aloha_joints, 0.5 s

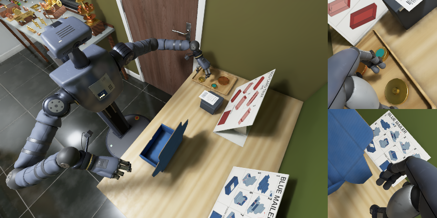R joints 48 68 -29 127 72 -66 21, 495 -236 274, 22 12 -97, 84 47 25, 35, tips 15 22 124, 23 72 125, 6 72 125, -10 40 66, -21 39 60. L joints -24 63 34 85 84 -61 -31, 418 613 67, 1 -1 -100, -99 13 -1, 72, tips 15 -4 125, 24 -90 125, 7 -90 126, -10 -40 66, -22 -39 60. Torso joints 661. Base. Camera 778 -205 969, -39 37 -84, 79 60 -9
[-0.422, 1.097, 0.592, 1.485, 1.461, -1.068, -0.538, 0.75, 0.015, -0.004, 0.125, 0.024, -0.090, 0.125, 0.007, -0.090, 0.126, -0.010, -0.040, 0.066, -0.022, -0.039, 0.060, 0.830, 1.196, -0.511, 2.217, 1.258, -1.154, 0.374, 0.36, 0.015, 0.022, 0.124, 0.023, 0.072, 0.125, 0.006, 0.072, 0.125, -0.010, 0.040, 0.066, -0.021, 0.039, 0.060, 0.661, 0.000, 0.000, 0.000]

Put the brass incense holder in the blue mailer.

[-0.423, 1.096, 0.592, 1.483, 1.449, -1.060, -0.534, 0.75, 0.015, -0.004, 0.125, 0.024, -0.090, 0.125, 0.007, -0.089, 0.125, -0.010, -0.040, 0.066, -0.021, -0.039, 0.060, 0.830, 1.196, -0.511, 2.217, 1.258, -1.154, 0.373, 0.36, 0.015, 0.022, 0.124, 0.023, 0.072, 0.125, 0.006, 0.072, 0.125, -0.010, 0.040, 0.065, -0.021, 0.039, 0.060, 0.661, 0.000, 0.000, 0.000]
